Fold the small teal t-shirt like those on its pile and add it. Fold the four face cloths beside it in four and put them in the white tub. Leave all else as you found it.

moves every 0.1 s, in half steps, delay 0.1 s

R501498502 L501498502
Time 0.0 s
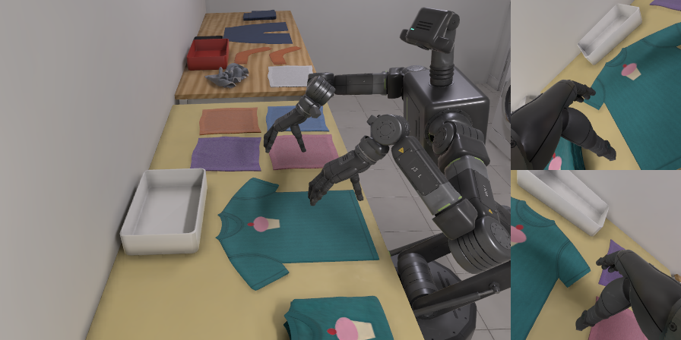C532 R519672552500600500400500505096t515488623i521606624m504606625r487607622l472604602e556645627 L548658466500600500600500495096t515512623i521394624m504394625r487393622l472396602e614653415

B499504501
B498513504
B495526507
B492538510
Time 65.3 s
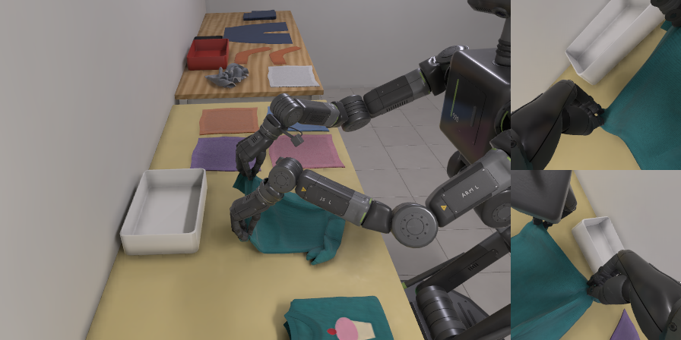C532 R492668510491598519411500455000t516540625i522551626m504550626r487547622l472549609e573645561 L490685467500600500599500487000t515460625i522447627m503452625r487453622l473451609e584653433

R497486500 L503476500
R499498496 L502490496
R502508490 L501500489
R502524480 L500512476
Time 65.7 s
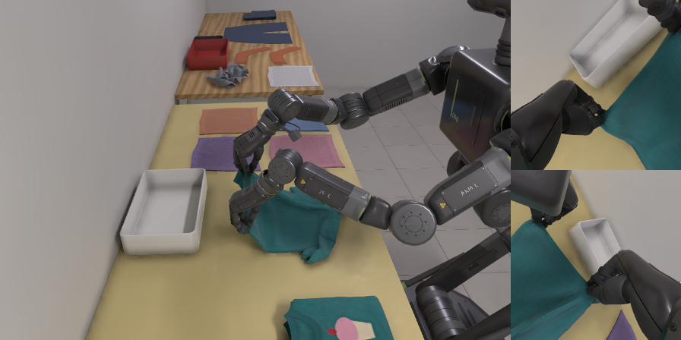C532 R490666510491598519411500454000t516540625i522551626m504550626r487547622l472549609e572642561 L490680467500600500599500486000t515460625i522447627m503452625r487453622l473451609e583651432

R502538469 L501520465
R502546462 L502526456
R502548462 L502526456
R500544466497500500500 L502526459
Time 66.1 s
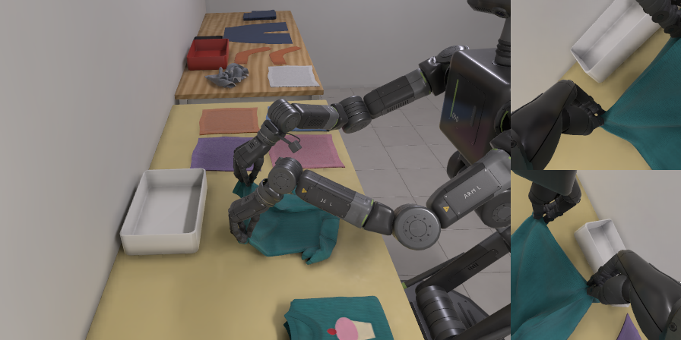C532 R490673504491598519411501454000t516540625i522551626m504550626r487547622l472549609e573644556 L490684460500600500599500486000t515460625i522447627m503452625r487453622l473451609e585653429

R502540469496500498500 L500524463
R502538472493500498500e500496484 L501526467
R502538472493500498500e497490490 L501526467
R501536473493500498500e494488490 L501526467
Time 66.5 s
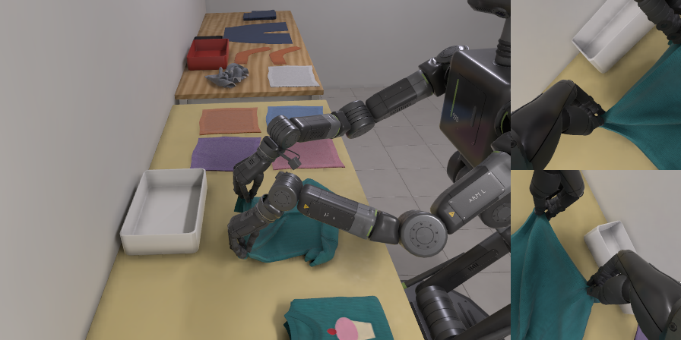C532 R490682497492598516411501454000t516540625i522551626m504550626r487547622l472549609e574645551 L490690452500600500599500486000t515460625i522447627m503452625r487453622l473451609e587654426

R504536471493500498500e494488484 L501526470
R504536471492500497500e496488480 L502526469
R502536469492500497500e498486476 L501522467
R501536470490500495500e498486473 L503522466
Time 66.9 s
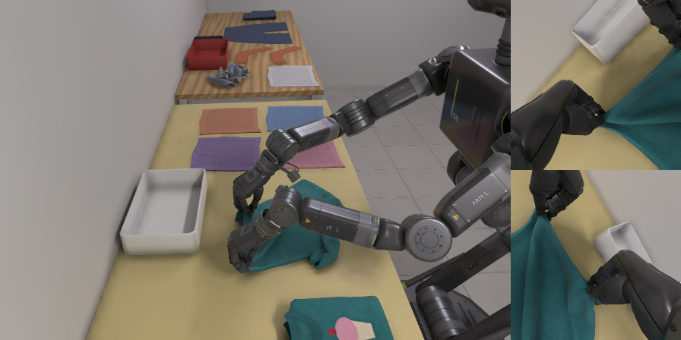C532 R490690491495599512411500455000t516540625i522551626m504550626r487547622l472549609e574643549 L489696446500600500599500486000t515460625i522447627m503452625r487453622l473451609e589655423

R501534470489500496500e497486471 L502518469
R504532473488500495500e499486472 L504516471
R503526476490500495500e501486470 L502512475
R503518482492500497500e501488473 L503508479
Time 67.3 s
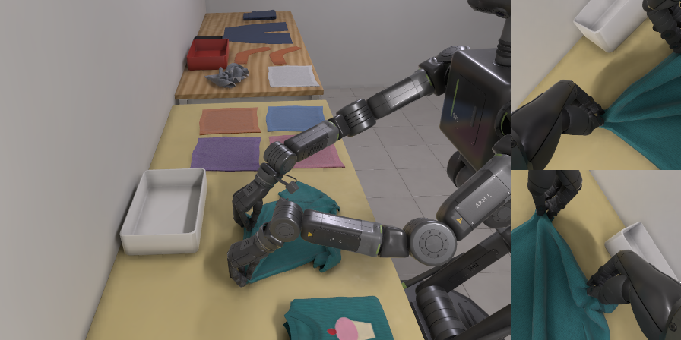C532 R490697485498600506411500454000t516540625i522551626m504550626r487547622l472549609e573640544 L490700440500600500599499486000t515460625i522447627m503452625r487453622l473451609e590656421

R502514487493500498500e502490477 L503506485
Re501494486 L502500493
hold
R504498502
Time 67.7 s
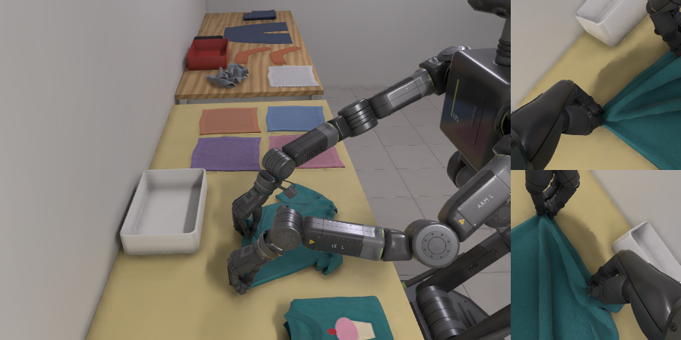C532 R490701481500600500411500454000t516540625i522551626m504550626r487547622l472549609e573638539 L490702436500600500599500486000t515460625i522447627m503452625r487453622l473451609e591655420

L501498502
hold
Rt504536481i497481491m500490494r500502500l500502500
Rt501515492i498497497m500504498r500508500l499508501
Rt500489499i499516500m500514500r499525502l498519501
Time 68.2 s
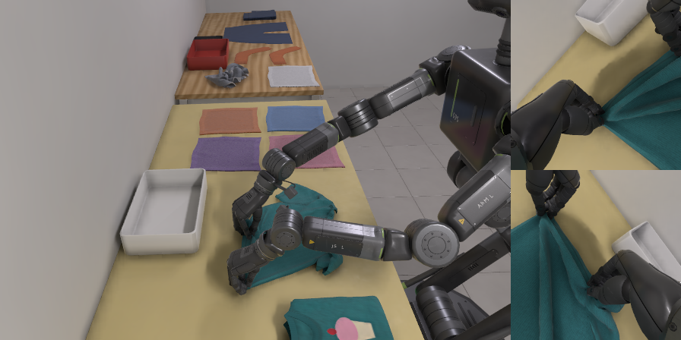C532 R491701481500600500411500454000t515540625i521551626m502549626r487548622l472550609e573639539 L490702436500600500599500487000t515460625i522447627m503452625r487453622l473451609e591655420

Rt500479500i500521500m501519501r498523500l500521500
Rt501476500i500521499m502516499r501514500l501514499
Rt500485500i500513499m501513499r501507498l501508499
Rt500495500i500504500m501507500l501506499
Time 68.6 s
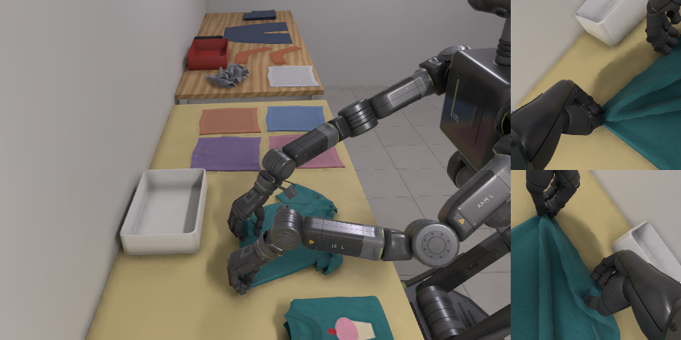C532 R491701481500600500411500454033t515522624i521572625m504568625r487570622l472571610e573639540 L490702436500600500599500487000t515460625i522447627m503452625r487453622l473451609e591655420

hold
Rt499501500
Ri500499500
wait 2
R503480503
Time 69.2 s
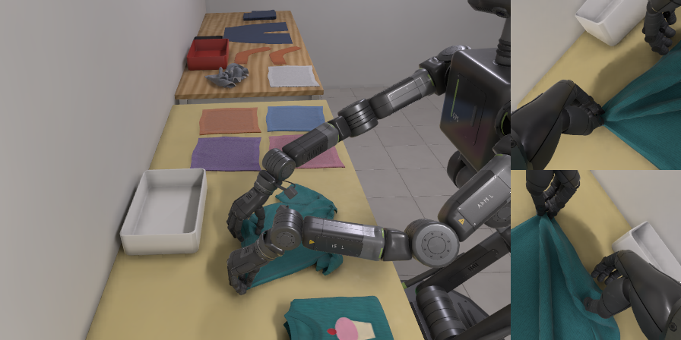C532 R491701481500600500411500454038t515521624i521574626m504574626r487573621l472576609e573639540 L490702436500600500599500486000t515460625i522447627m503452625r487453622l473451609e591655420

R501464504e487484519
R501454507e482476528
R502458514500504500500e483474533
R503464521497508500500e486478536
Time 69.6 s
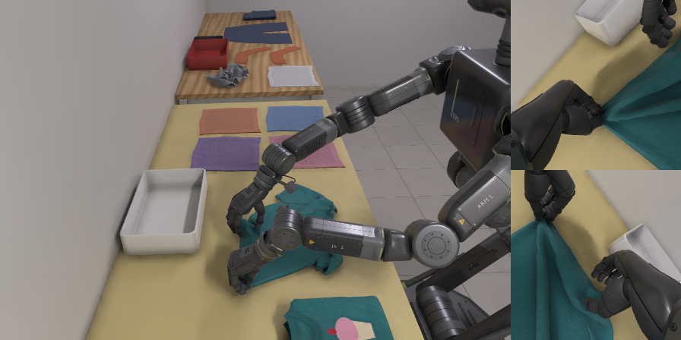C532 R490696481500600501411500454038t515521624i521573625m504574626r487573621l472576609e571636543 L490702436500600500599500486000t515460625i522447627m503452625r487453622l473451609e591656420

R503470531499510498500e490486540
R502474546500510500500e492494549
R503478556500510500500e496498556
R502480570500510500500
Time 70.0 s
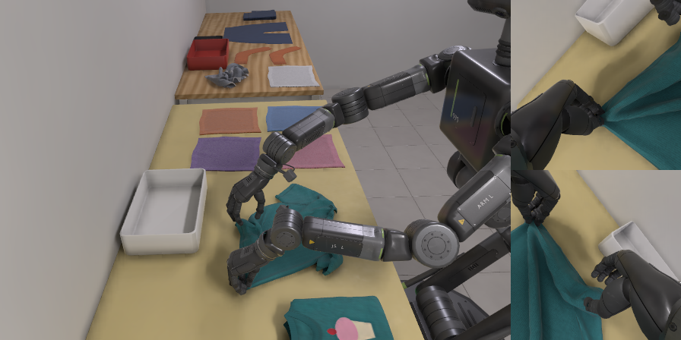C532 R491690487500600500408500460038t515521624i521573625m504574626r487573621l472576609e569633552 L490702436500600500599500486000t515460625i522447627m503452625r487453622l473451609e591656420

R503484577500510500500
R501488581500510500500
R501492575500510500500
R502494564
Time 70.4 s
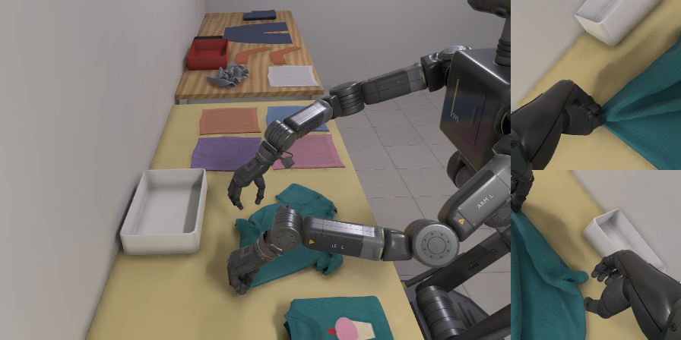C532 R490687501500600500406500467038t515521624i521573625m504574626r487573621l472576609e569634566 L490702436500600500599500486000t515460625i522447627m503452625r487453622l473451609e591656420

R502496548499504498500
R501496528
R502498511500502500500
hold
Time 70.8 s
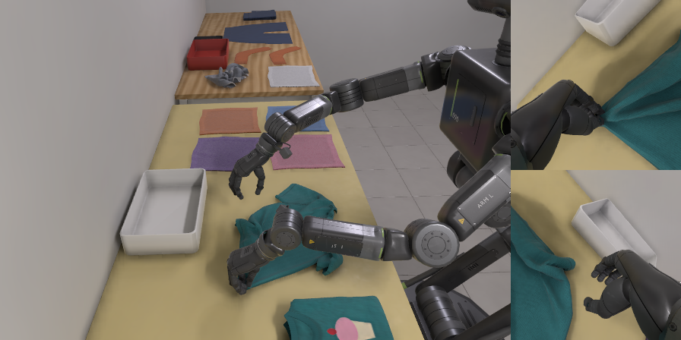C532 R490686511500600499405500470038t515521624i521573625m504574626r487573621l472576609e570634574 L490702436500600500599500487000t515460625i522447627m503452625r487453622l473451609e591655420

hold
hold
R514502501500494500500
R528506502500488500500
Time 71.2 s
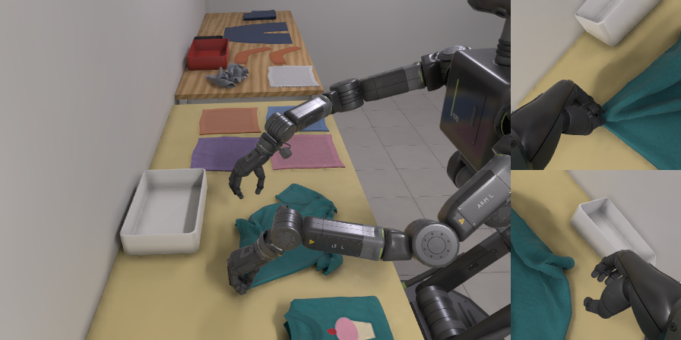C532 R490686512500600500404500471038t515521624i521573625m504574626r487573621l472576609e571634574 L490702436500600500599500487000t515460625i522447627m503452625r487453622l473451609e591655420

R541514505500484500500
R545518506500480500500e513508536
R544524505500478500500
R537528503500476500500
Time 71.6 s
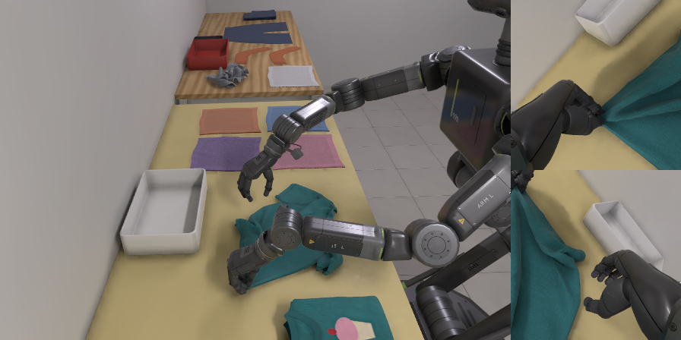C532 R497689512500600500408500461038t515521624i521573625m504574626r487574621l472576609e573636580 L490702436500600500599500486000t515460625i522447627m503452625r487453622l473451609e591655420

R528536502502480499500
R521536500500486500500
R513532500500492500500
R508524501500494500500
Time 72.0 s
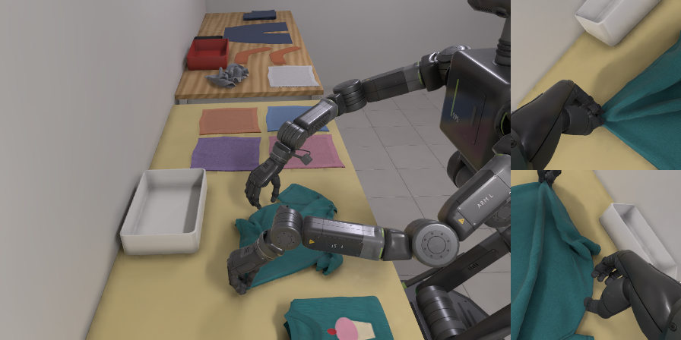C532 R503697512500600500415500448038t515521624i521573625m504574626r487574621l472576609e575639584 L490702436500600500599500486000t515460625i522447627m503452625r487453622l473451609e591655420

R504510499
hold
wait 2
R501502502
R501510502
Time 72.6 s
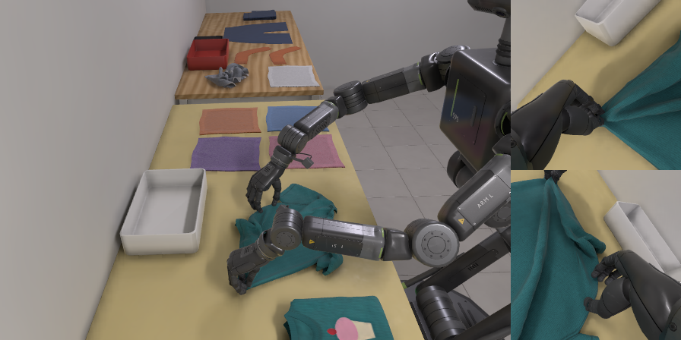C532 R504699512500600500416500446038t515521624i521573625m504574626r487574621l472576609e576641584 L490702436500600500599500486000t515460625i522447627m503452625r487453622l473451609e591655420

R501518502
R503518500
R501514502
R501508502
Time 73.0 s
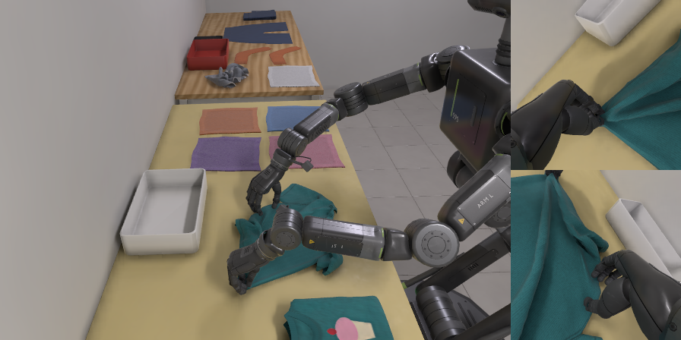C532 R504702512500600500416500446038t515521624i521573625m504574626r487574621l472576609e576642583 L490702436500600500599500486000t515460625i522447627m503452625r487453622l473451609e591655420

R503508500
Rm499500500
Rm499501500
Rt501500500
Ri500502500
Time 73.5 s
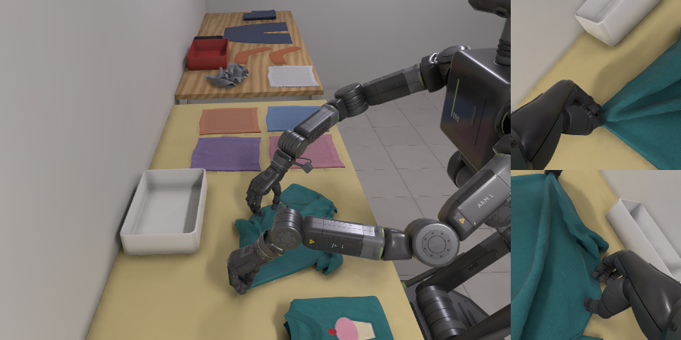C532 R503703512499600500416499446037t515520624i521572625m504572625r487574621l472576609e576643583 L490702436500600500599500487000t515460625i522447627m503452625r487453622l473451609e590655420

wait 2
Rt500504501i500497501m500496501r500496500l500494500
hold
R503506503t500505500i500496500r500496500
R504506505t500507500i500494500m500495500r500496500l500495500
Ri500494500m500495500r500496500l500495500
Rt500506500m500495500r500496500l500495500
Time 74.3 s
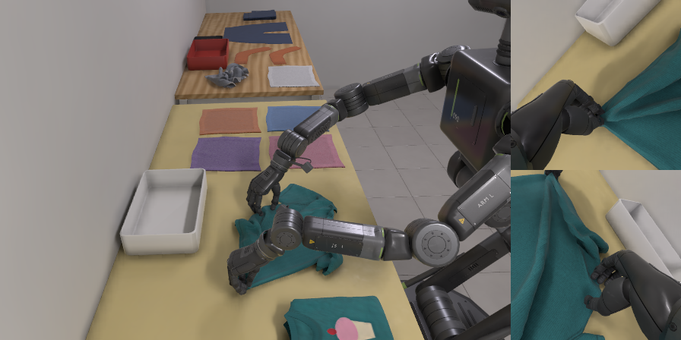C532 R503703512499600500416499446029t515525625i521569625m504568625r487569621l472570609e576643583 L490702436500600500599500487000t515460625i522447627m503452625r487453622l473451609e590655420

Rt500506500i500494500m500495500r500496500l500495500
Rt500506499i500494499m500495500r500496500l500495500
Rt500506499i501494499m500495500r500496500l500495500
Rt500506500i501494500m500495501r500496500l500495500
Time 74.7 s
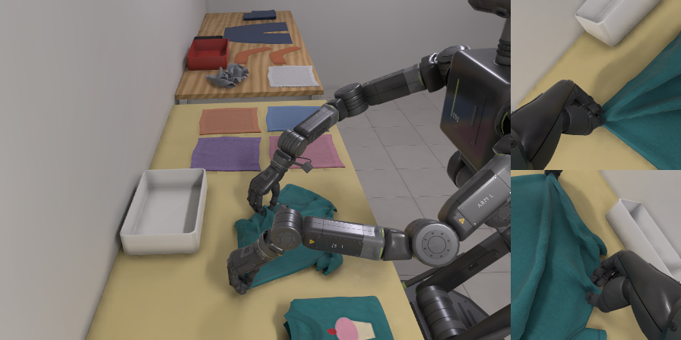C532 R503703512499600500416499446016t515531625i520562626m504562625r487564621l472563609e576643583 L490702436500600500599500486000t515460625i522447627m503452625r487453622l473451609e590655420

Rm500496500r500496500l500495500
Rt500505500i500496500m500495500r500496500l500495500
Rt500507500i500494500m500495500r500496500l501495500
Rt500507499i500494500m500495500r500496500l501495500
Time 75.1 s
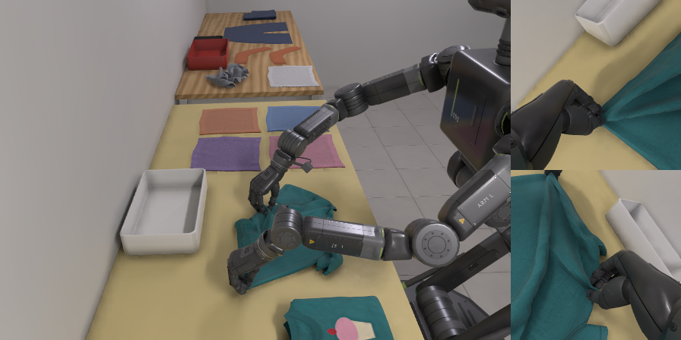C532 R503703512499600500416499446007t515535625i521557626m504557625r487560621l472558609e576643583 L490702436500600500599500486000t515460625i522447627m503452625r487453622l473451609e590655420

Rt500507499i500494499m500495500r500496500l500495500
Ri500492498m500494500r500496500l500495500
Rt500505499i499497499m500494500r500495500
Rt501512496i499493498m501497498r500493500
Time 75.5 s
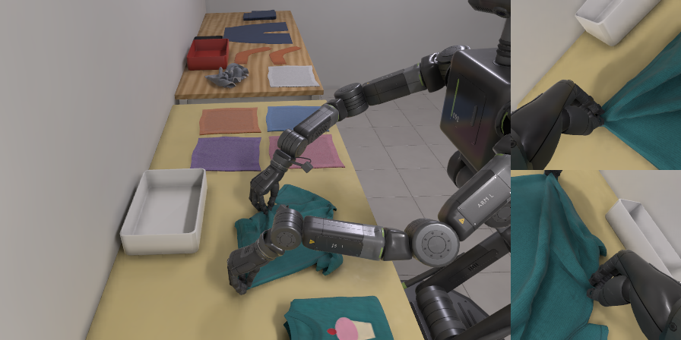C532 R503703512499600500416499446001t515537626i522554626m504553626r487554621l472551609e576643583 L490702436500600500599500487000t515460625i522447627m503452625r487453622l473451609e590655420

R505506503t502528489i498486494m501493495
Rt505540480i498478490m501490493
Rt505543477i497476489m501488494
R504506502
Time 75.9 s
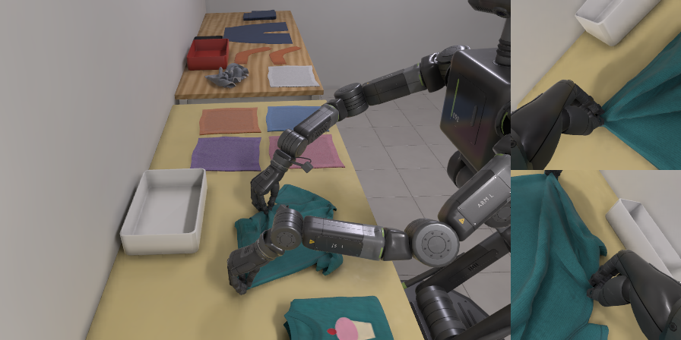C532 R503703512499600500416500446000t515537626i521553626m504552626r487548621l472549609e576643583 L490702436500600500599500487000t515460625i522447627m503452625r487453622l473451609e590655420

hold
hold
Rt505543477
R504504502 L501496502
R504492505498502501500 L500486503500498503500
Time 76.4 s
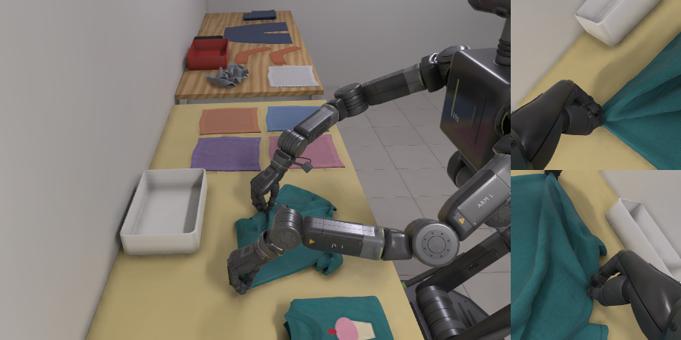C532 R503703512499600500415500447000t515537626i522552626m506553626r487547621l472549609e576643583 L490702436500600500599500486000t515460625i522447627m503452625r487453622l473451609e590655420

R501476507497502503500 L498470507501496504500
R496456511497502505500 L495456510502496509500
R493442514494504508500i497477489 L493446514502494511500
R495436515492504512500 L492440515500492516500
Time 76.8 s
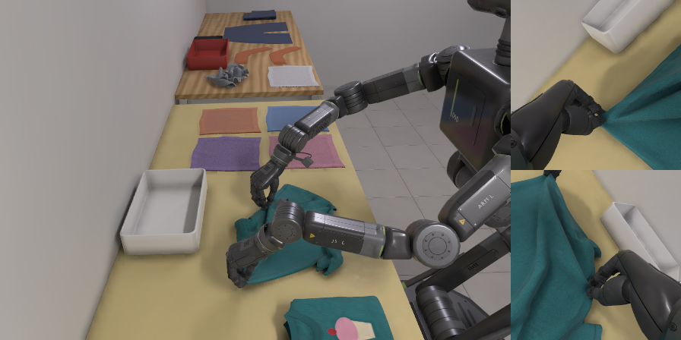C532 R502697513497600498415497448000t515538626i522552626m506553626r487547621l472549609e577642585 L488696437496600501599504489000t515460625i523447627m503452625r487453622l473451609e591655419

R492434518492504515500 L490436516499488517500
R490432519492504515500 L490436516499488517500
R488432520492504515500 L490436519499488517500
R488434520492504515500 L490436519500488518500
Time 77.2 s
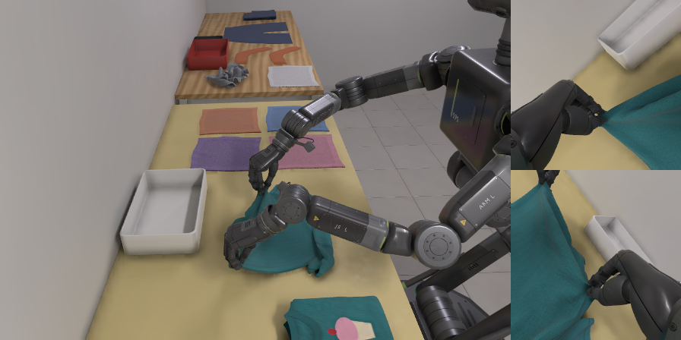C532 R500684517487599493414485451000t515538626i521552626m506553626r487547621l472549609e578639592 L486684440485599499599515496000t515459625i523447627m503452625r487453622l473451609e591656419

R487436519492504515500e504480526 L488436520500488518500
R486436520492504515500 L488436520500486518500
R484436521492504515500 L488434520499486517500e486490512
R483436523492504515500 L487434522499488517500
